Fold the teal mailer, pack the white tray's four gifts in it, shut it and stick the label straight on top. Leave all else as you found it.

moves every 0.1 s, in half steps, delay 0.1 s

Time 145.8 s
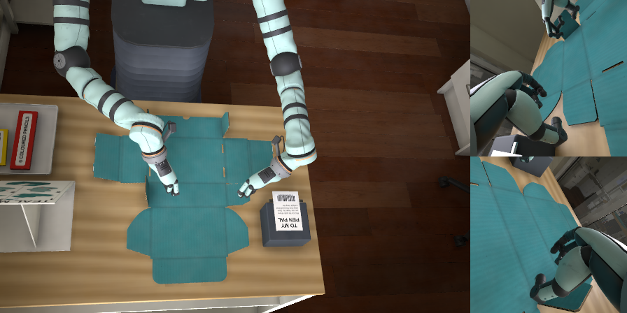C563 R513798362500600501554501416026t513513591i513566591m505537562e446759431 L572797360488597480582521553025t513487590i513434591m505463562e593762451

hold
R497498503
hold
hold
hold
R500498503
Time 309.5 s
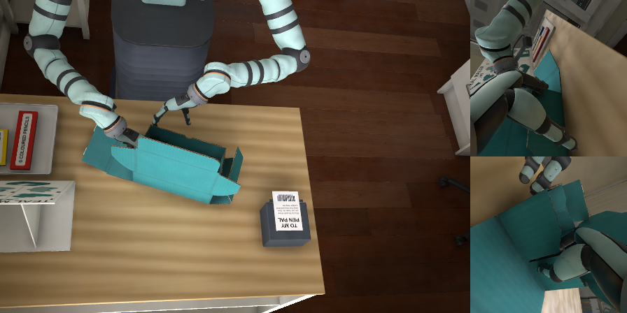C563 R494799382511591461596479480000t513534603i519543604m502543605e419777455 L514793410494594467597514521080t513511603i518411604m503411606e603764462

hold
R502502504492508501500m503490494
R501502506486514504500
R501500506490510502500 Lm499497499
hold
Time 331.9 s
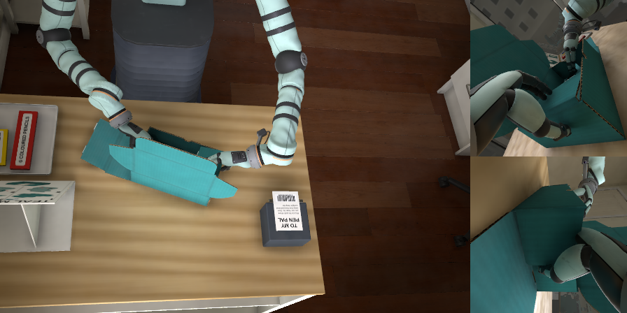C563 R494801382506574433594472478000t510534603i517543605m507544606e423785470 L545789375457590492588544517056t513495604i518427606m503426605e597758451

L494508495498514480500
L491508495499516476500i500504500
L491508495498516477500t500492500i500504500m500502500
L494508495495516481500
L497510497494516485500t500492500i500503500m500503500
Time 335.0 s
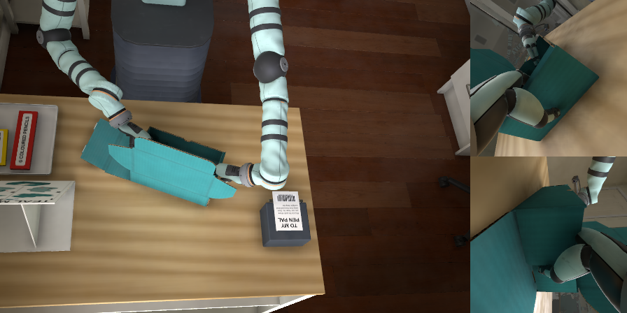C563 R494801382506574433593472478000t510534603i517543605m507544606e423785470 L548800369473596491593524473004t513468603i519452605m504450604e577744433

L502496507491496521500t503474487i497519490m500508496
L503496505496498520500t503472486i497519490
L503498505499500514500t503471485i497518491
L503498505499502507500
L502498507499502502500
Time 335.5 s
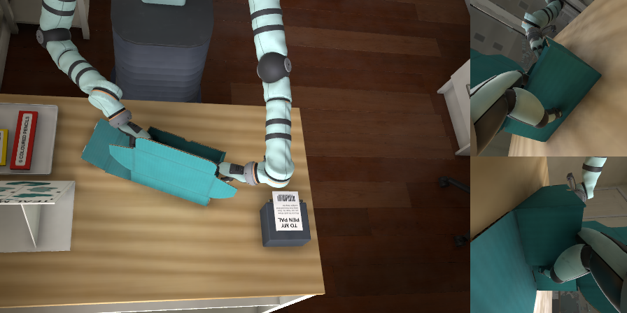C563 R494801382506574433593472478000t510534603i517543604m507544606e424786470 L548800369463591484591533475004t514470604i519454604m503452604e581748436

hold
hold
hold
L498498506501504493500
L496498505502506478500
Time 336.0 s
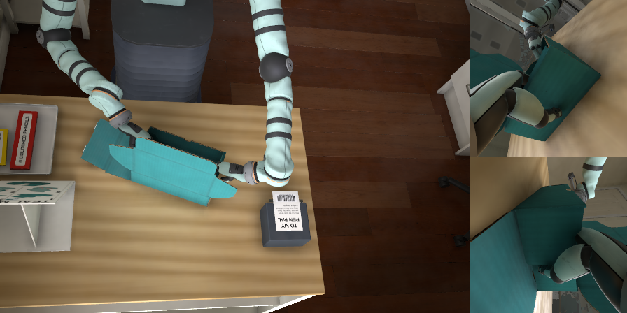C563 R494801382506574433593472478000t511534603i517543604m507544606e424786470 L548800369465592484592531475004t514469603i520454604m504452604e582749437

L496500505502506473500t503472485m501508495
L493502505500504472500
L493504505499502473500i497519490m500508496
L496504505498500477500
L496504505499500486500
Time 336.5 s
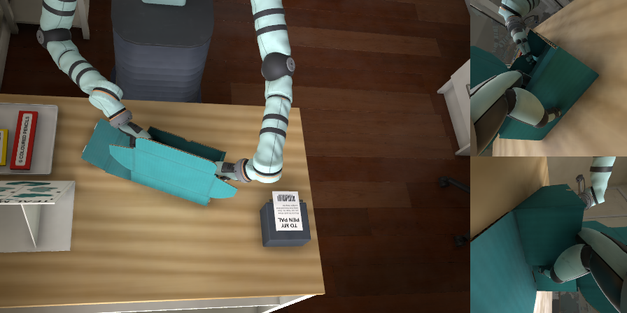C563 R494801382506574433593472478000t510534603i517543604m507544606e424785470 L548800369491598485596505472003t514469603i518454604m504453602e584748437

L497504503
hold
hold
R497504500500498500500t503513495i500491496m498494497
R497498500504498501500t500499500i500499500m500499500
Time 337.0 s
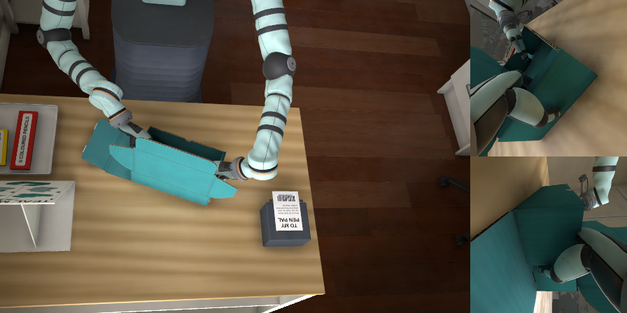C563 R494801382506575434593472478000t510534603i517543604m507544606e424785470 L548800370494599485596501472003t513469603i517454604m503453602e584748437

R497494500506498502500i500501500m500501500
R496492502506500502500t500499500i500502500m501502500
R494490501507502501500t500499500i500502500
R494490501509502502500t500498500i500504500m501503500
R494494501509502502500t501491500i500510500m500511500
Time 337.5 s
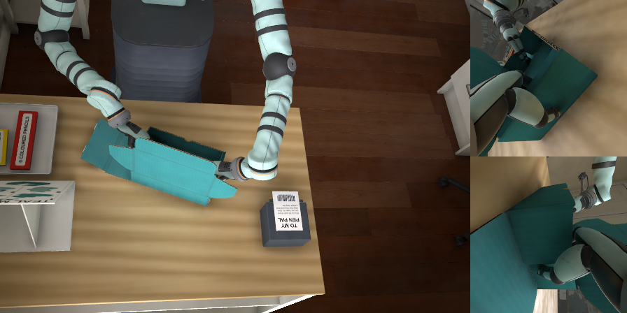C563 R493799382505579439594475476002t510531603i518545605m508546606e423784467 L548800370494599485596501472003t513469603i517454604m503453602e584748437

R493496502509502502500t502487501i500515501m498511500
R496496502t502490501m498510499
Rm497506499
hold
hold
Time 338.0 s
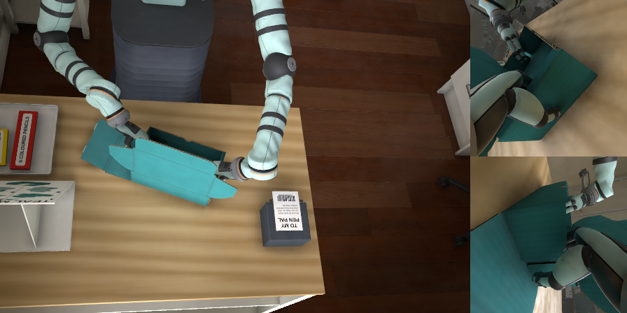C563 R492799383503582443594478474028t512519604i518560606m505560606e422784466 L548800370494599485596501472003t513469603i517454604m503453602e584748437

Rm499500500
hold
R499500502 Lt503471484i500517491m501506497
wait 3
R500486513508498499500
R502472525518498500500
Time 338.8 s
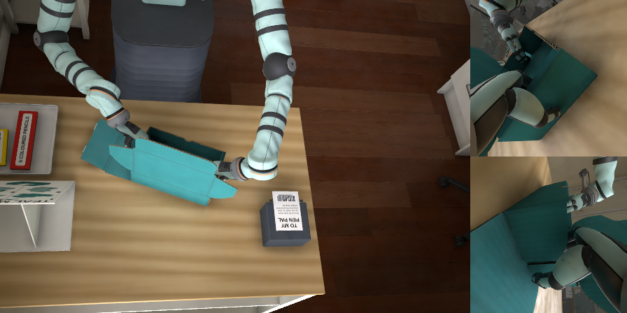C563 R492799383504582443594478474029t512518604i518560606m504560606e422784466 L548800370494599485596501472003t513469603i517454604m504453602e584748437

R506468531520496501500
R510472532522496502500
R518482520520496501500
R525490505515496497500
R527494496512498495500e525496479
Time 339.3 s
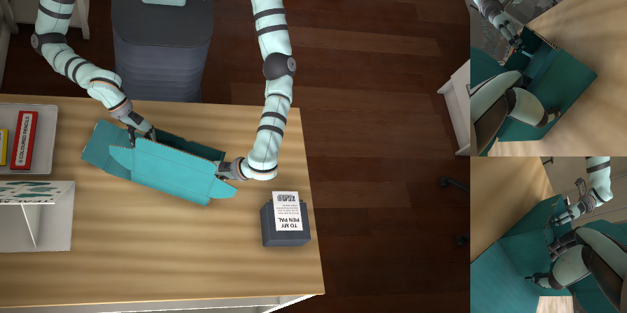C563 R495793390504591459595483473029t512518604i518560606m504560606e422781461 L548800370494599485596501472003t513469603i517454604m504453602e584748437

R525496495510498498500
R522496495507498498500
R514498496504500498500
R507498498
R500496500
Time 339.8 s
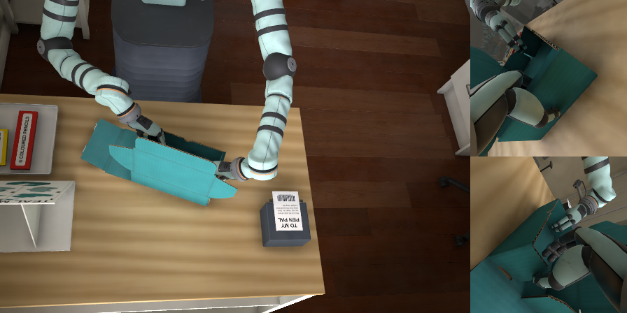C563 R501793389507594467595483473029t512518605i518560606m504560606e427780456 L548800370494599485596501472003t513469603i517454604m504453602e584748437

R483488504504498498500
R468476510508498496500
R471454513510498498500
R483436512513498497500
R497426510512498495500
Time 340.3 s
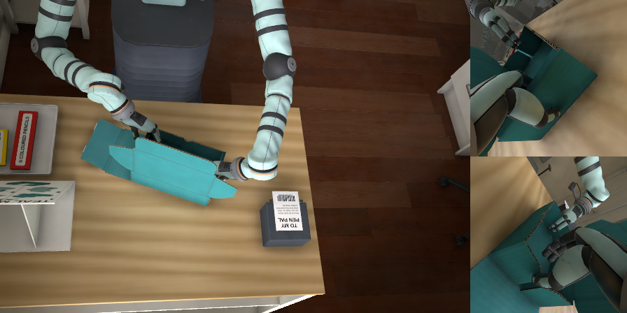C563 R497787390509595472595483473029t512518605i518560606m504560606e423778454 L548800370494599485596501472003t513469603i517454604m504453602e584748437

R508430509508498494500e502474466
R508456506
hold
hold
hold
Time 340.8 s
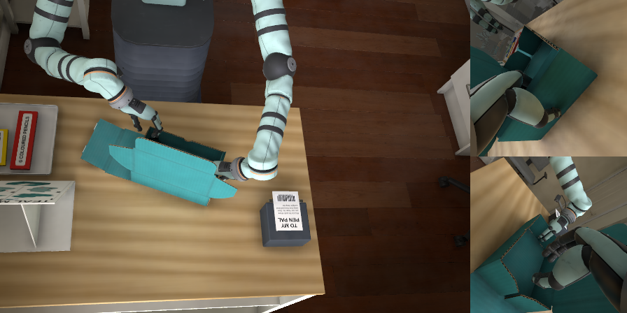C563 R497774392513597478595481473029t512518605i518560606m504560606e422772448 L548800370494599485596501472003t513469603i517454604m504453602e584748437

R523494498501498498500t500495500i500505500m500505500 L502502507500498500500
R546490494501494498500t500490500i500511500m500511500 L504500514501494498500
R557490497501488498500t500485500i500515500m500515500 L511500525501488498500
R557492503501484498500t500482500i500517500m500517500 L516502534500484500500
R558494511501482498500t501482499i500514500m500517500e544492482 L518502544500482500500
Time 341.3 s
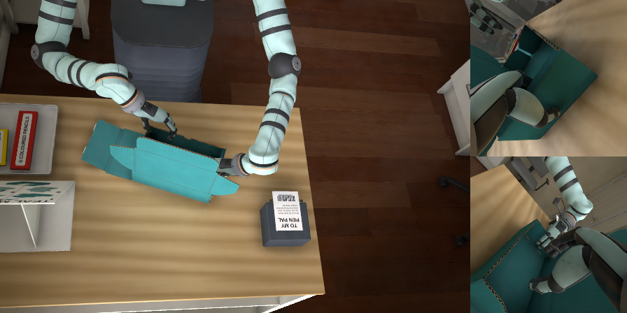C563 R507773391515597480596481479054t512507605i518573606m504573606e428770443 L549800373496599485598501478003t513469603i517453604m504452602e589750441

R560498515501478498500t501486498i500511498m500514499e547494484 L520502548502478501500
R559504520500476500500i500507498e544494487 L519500549502476501500
R558506521501478498500 L517502548500478500500e552510548
R556510523501480498500m500501500 L514502543500480500500
R557512526501482498500e532490490 L512500539502482501500
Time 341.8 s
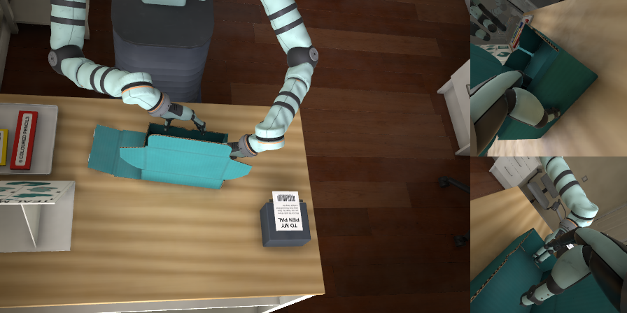C563 R524775396519597485598480499081t513490603i518585605m504590605e439769439 L554800385499599483600501498003t513469603i517453604m504452602e605755454

R555516524501488498500e525486489 L508500528503486500500
R552520519501494498500e521486487 L504502517501492498500
R553522515501496498500e518482484 L501502508
R548522511e517478483 L502504504
R526512506e509486489 L500504503
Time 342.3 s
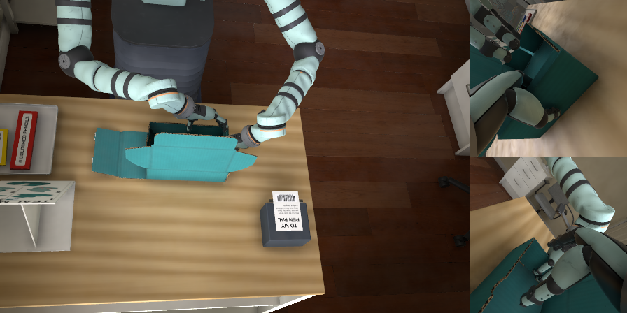C563 R540781401521597488598480508081t513490603i518585605m504590605e447765436 L555800390500599484600501507003t512469603i517453604m504452602e610756461

Re501496496
R499498502
hold
hold
hold
hold
Li500517492
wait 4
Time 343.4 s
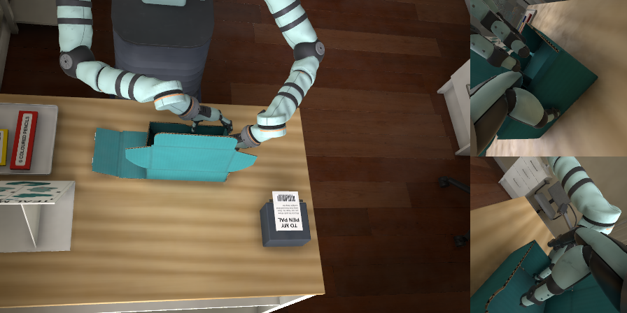C563 R542782402521597488598480508081t513490603i518586605m504590605e448763435 L555800390500599484600501507003t512468603i515453604m504452602e610756461

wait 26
Lt506472484m500508496
hold
hold
hold
hold
hold
hold
hold
hold
hold
hold
hold
hold
hold
hold
hold
hold
hold
hold
hold
hold
hold
hold
hold
R499510507501506498500 L499502502500504500500
R500522510500510497500e492512509 L499502502500508500500
R499522507498506499500e489502501
R497518503e493496496
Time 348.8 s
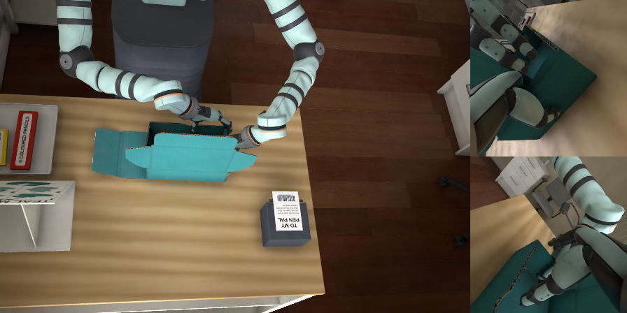C563 R542785403522597487598479504081t513490603i518587605m504590605e447765436 L555800390499599484600501503003t512468603i515453604m504452602e610756461

R497512500
R497508500
R499510502 L499504502501500493500
R499512502 L497504500500500487500
R497512500 L496504502501500486500
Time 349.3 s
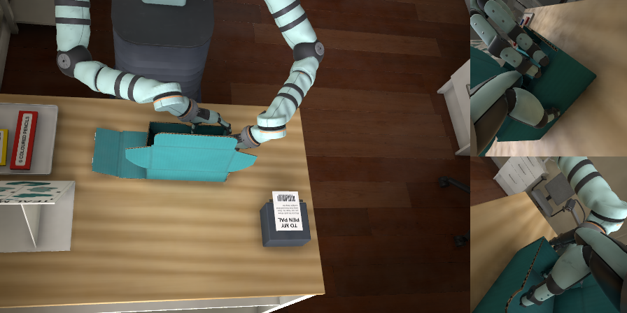C563 R542788403522597487597478503081t513490603i517590604m503591605e445765436 L555800390501599484600499503003t513468603i515453604m504452602e610755460

R497514500 L496506502501500483500
Ri501497501m500497501 L497506500500500484500
Ri501496502 L499506502502500488500
R498510499i502495502 Lt505470484i501517492m500506498
Ri502494502m501495502
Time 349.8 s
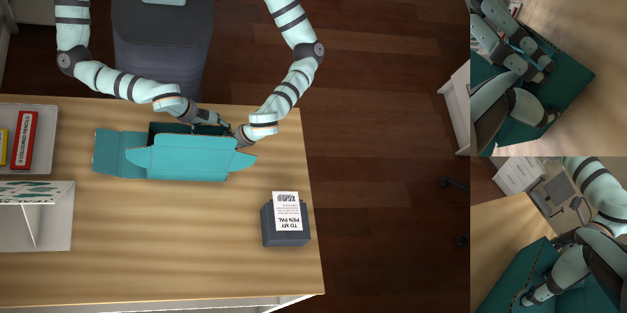C563 R542789403524596487597476503081t513489603i517592603m503592604e445766437 L555800390514598485599487503003t513469603i515454604m504453602e609753457

Ri502493503m501494502
R497510500i501492503 Li499514494
Ri501491503m501493502 L500506503
hold
Ri502490503m501492502 Li501518492m500505498
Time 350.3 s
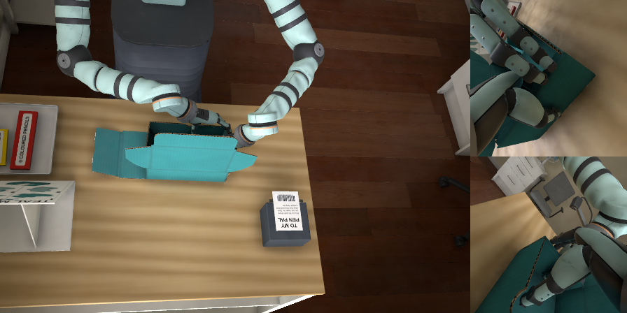C563 R542789403524596487597476503081t513489603i517592603m503592605e445766437 L555800390514598485599486503003t513469603i514454604m504453602e609753457

hold
Ri502490503m501492502
Ri501489504 Li499513494
Rm501491502 Lt504469483i498512495
Ri501488504
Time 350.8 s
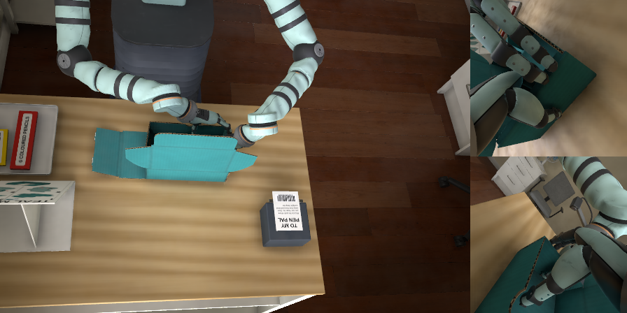C563 R542789403524596487597476503081t513490603i518592603m503591605e445766437 L555800390514598485599486503003t514470603i520454604m504454602e609753457

Rm501491502 Li497511495
Ri501488503m501491502 Li498513494
hold
Ri501488503
Ri501488504m501491502
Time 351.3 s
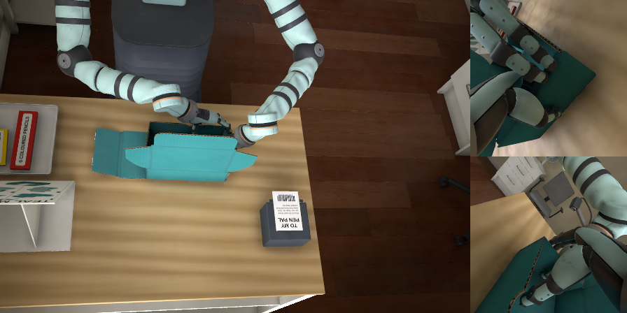C563 R543789403525596487597476503081t513490603i518590604m503590605e445766437 L555800390514598485599486503003t513469603i520453604m503453602e609753457

Ri501487504 Lt505470483i497512495
hold
Lt504474486i497511495m500504498
L500504503t501488496i499504498m500502499
Ri501487504 Lt500501500i501500500m500499500
L500500503t500501500i501499500
